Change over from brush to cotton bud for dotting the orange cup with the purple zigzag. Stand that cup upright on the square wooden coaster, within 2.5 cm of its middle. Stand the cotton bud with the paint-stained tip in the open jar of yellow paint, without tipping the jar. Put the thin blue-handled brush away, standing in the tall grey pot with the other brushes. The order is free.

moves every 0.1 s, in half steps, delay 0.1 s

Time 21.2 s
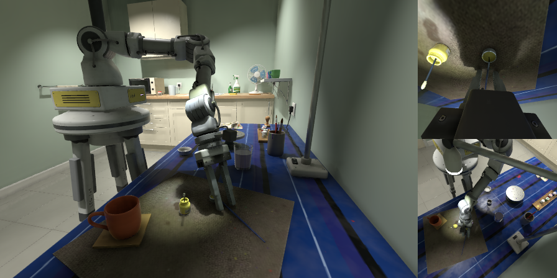C516 R509574349524590463584500554026e489470444

hold
hold
R500500500500500500474
hold
hold
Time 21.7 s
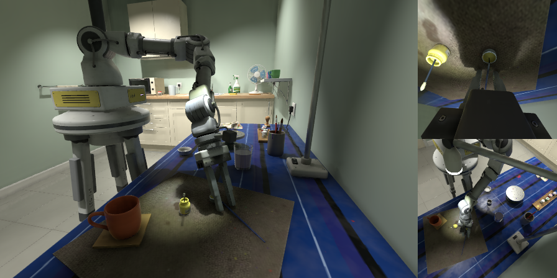C516 R509574349524590463584500554005e489470444

hold
hold
hold
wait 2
R504484504
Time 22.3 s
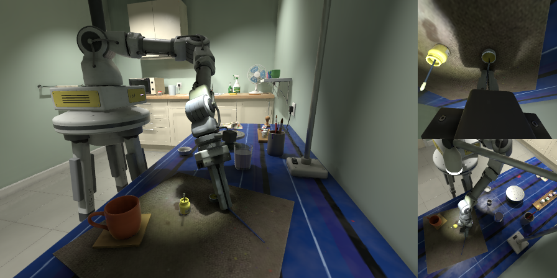C516 R509574349524590463584500555004e489470444

R507468513502500501500e500476513
R516454526504502502500
R521452538509508505500
R532444556516518508500e495424518
